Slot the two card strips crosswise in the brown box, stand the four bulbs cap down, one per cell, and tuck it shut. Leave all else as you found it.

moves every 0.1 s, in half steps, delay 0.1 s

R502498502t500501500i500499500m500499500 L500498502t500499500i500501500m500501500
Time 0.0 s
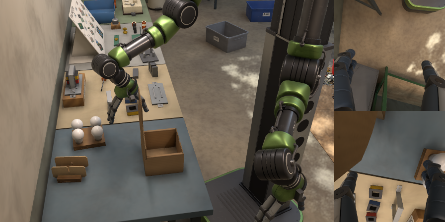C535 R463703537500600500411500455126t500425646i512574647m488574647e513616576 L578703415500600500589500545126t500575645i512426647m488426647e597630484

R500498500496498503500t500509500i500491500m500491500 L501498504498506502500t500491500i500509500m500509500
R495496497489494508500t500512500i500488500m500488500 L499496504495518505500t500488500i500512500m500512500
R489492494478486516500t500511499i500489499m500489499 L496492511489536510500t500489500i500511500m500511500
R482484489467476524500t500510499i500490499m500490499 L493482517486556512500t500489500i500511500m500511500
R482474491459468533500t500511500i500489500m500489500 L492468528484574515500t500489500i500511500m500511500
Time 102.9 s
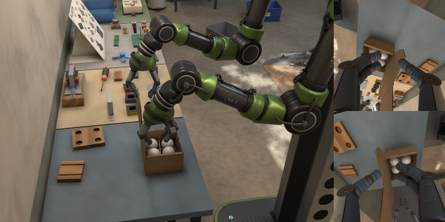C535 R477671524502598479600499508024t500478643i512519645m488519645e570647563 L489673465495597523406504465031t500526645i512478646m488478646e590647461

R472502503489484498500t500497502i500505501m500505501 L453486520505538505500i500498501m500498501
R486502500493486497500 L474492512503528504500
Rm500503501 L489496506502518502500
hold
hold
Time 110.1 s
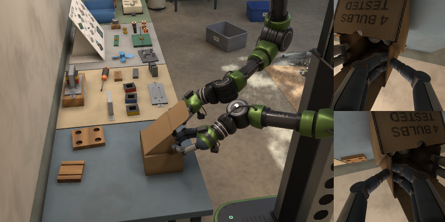C535 R501697516424545452546484413000t500493645i512509647m488508647e608647587 L506697485413545522484517403000t500509645i512494647m488494647e631647451

R496480499503498481500t500498500i500502500m500502500 L494482501503500483500t500502500i500498500m500498500
R502484500t500497500i500503500m500503500 L500486502502500489500t500503499i500497499m500497499
R508484501t500496500i500504500m500504500 L509486503t500504499i500496499m500496499
R519480505t500488500i500511500m500511500 L521478503t500512500i500488500m500488500
R530474509t500487499i500508500m500510499 L533470501t500513501m500489500
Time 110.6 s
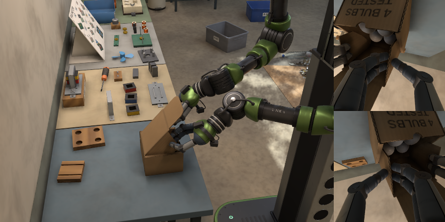C535 R501694516429552452545481413008t500488646i512513647m488512647e609647587 L506694485418552522486520403007t500514644i512490646m488490646e631647452

R542466520495504497500t500492500m500507499 L544462497496502499500t500507501
R549460528491510493500 L550456494490504500500t500501501
R549462539477524485500t500501500 L548456496480508499500t500498500
R544468544464536477500t500501500 L540458498471512499500
R530478546455548471500 L535462500465516498500t500499500
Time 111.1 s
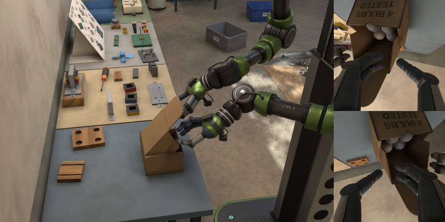C535 R509687520428553454537473411025t500478645i512520647m488521646e614644594 L514687484419554521484514402025t500522645i512480647m488480647e637645446

R515484544450556468500 L529464503461518496500
R498488539448562466500 L527464506459518497500
R487488532446564466500 L526464508459518497500
R476488526446566466500 L522464511459518497500
R467488524446566466500 L520462513461516496500
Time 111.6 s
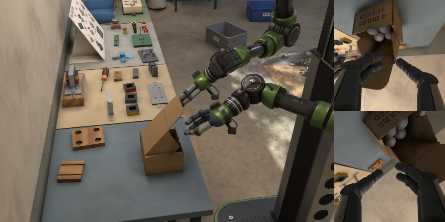C535 R510684529424554464494439421025t500478645i512520647m488521646e616645590 L520680485422561515472489405025t500522645i512480647m488480647e637644442

R458486519446566468500 L518462513461516496500
R452482514445566471500 L516460514463516498500
R445478509445568472500 L513460516463518498500
R438474506445568472500 L511460516464518500500
R434472503447568472500 L507460519464518500500
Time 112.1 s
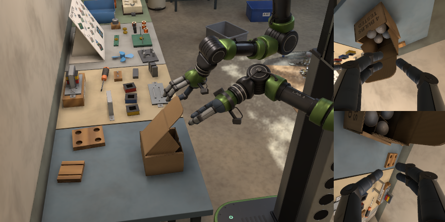C535 R501681532422559478451422461025t500478645i512520647m488521646e608648579 L523672488425566508461466414025t500522645i512480647m488480647e634644439

R431470497447568472500 L503462520464516500500
R432468493449568472500 L500462522465516498500
R433468487450570470500 L496464525465516496500
R434470480452570467500 L490468528465518494500
R439472473453570463500 L487472531466518493500
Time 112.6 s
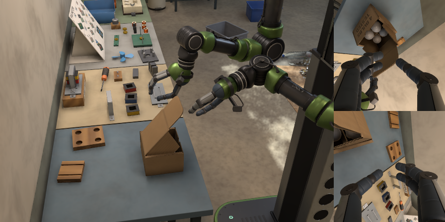C535 R486675531429570493430432522025t500478645i512520647m488521646e590650570 L523665492427568499451446432025t500522645i512480647m488480647e629645441

R446476464457568458500 L483476531468518491500
R454480457460566452500 L479480534470518489500
R465484447463562447500 L477484534469520487500
R476488439466560441500 L475488532471520486500
R487490433471556436500 L473490533473520486500
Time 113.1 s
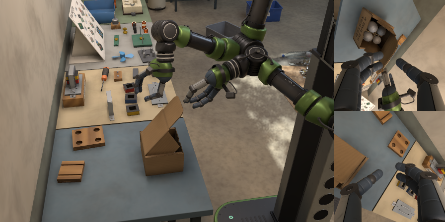C535 R478673523450586498433462564025t500478645i512520647m488521646e569646562 L519661498431572493440438450025t500522645i512480647m488480647e623648447

R499492429475554431500 L473492531476518488500
R510494425482550428500 L478492526480516489500
R518496424488548425500 L483494519485512492500
R527500427497546421500
R533504430506544422500
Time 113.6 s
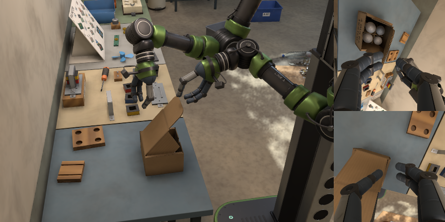C535 R479672509494600496452500588025t500478645i512520647m488521646e551638555 L514660503436576490430437466025t500522645i512480647m488480647e619649453

R537512439518542424500
R538518447527540431500
R534522462529532445500
R530520475526522461500
R520514489517514477500
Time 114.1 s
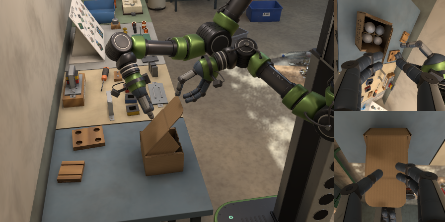C535 R487675499540592505479504598025t500478645i512520647m488521646e539630547 L514660503436576490430437467025t500522645i512480647m488480647e619649453

hold
hold
hold
hold
hold
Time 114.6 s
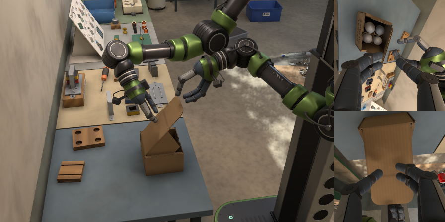C535 R488677498547588508483500599025t500478645i512520647m488521646e538629546 L514660503436576490430437467025t500522645i512480647m488480647e619649453

hold
R504504501500500502500t500492500i500509500m500508500 L502500502
R508506501501498504500t500483500i500517500m500517500 L502504502
R512510502499498506500t500476500i500524500m500523500 L502508502
R516512501499498508500t500474500i500526500m500526500 L504510501500498500500
R517514503497500509500t500473500i500527500m500527500 L504512501
R519516503497500509500t500474500i500523500m500525500 L504514501
